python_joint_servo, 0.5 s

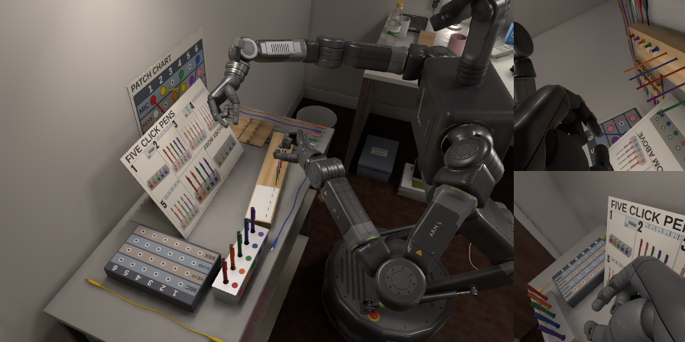R joints 96 9 -74 46 120 -59 28, 629 92 1058, -44 72 -53, 89 42 -17, 4, tips 15 33 124, 16 61 125, 6 43 75, -10 40 66, -21 39 60. L joints 55 54 -55 125 62 -26 -72, 501 70 962, 91 -31 -29, 33 94 1, 3, tips 18 -34 106, 18 -60 108, 6 -44 74, -10 -40 66, -21 -39 60. Torso joints 228. Base. Camera 441 916 1695, 10 -71 -70, -99 -14 0
right.servo_j([1.679, 0.161, -1.287, 0.795, 2.095, -1.033, 0.483])
right.gripper.move(0.004)
right.move_thumb(0.015, 0.033, 0.124)
right.move_index(0.016, 0.061, 0.125)
right.move_middle(0.006, 0.043, 0.075)
right.move_ring(-0.010, 0.040, 0.066)
right.move_little(-0.021, 0.039, 0.060)
left.servo_j([0.957, 0.943, -0.966, 2.174, 1.082, -0.454, -1.249])
left.gripper.move(0.003)
left.move_thumb(0.018, -0.034, 0.106)
left.move_index(0.018, -0.060, 0.108)
left.move_middle(0.006, -0.044, 0.074)
left.move_ring(-0.010, -0.040, 0.066)
left.move_little(-0.021, -0.039, 0.060)
torso.move(0.228)
base.move(0.000, 0.000, 0.000)

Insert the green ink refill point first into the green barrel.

right.move_little(-0.021, 0.039, 0.059)
left.servo_j([0.988, 0.977, -1.156, 2.052, 1.602, -0.273, -1.847])
left.move_thumb(0.018, -0.033, 0.106)
left.move_index(0.018, -0.061, 0.108)
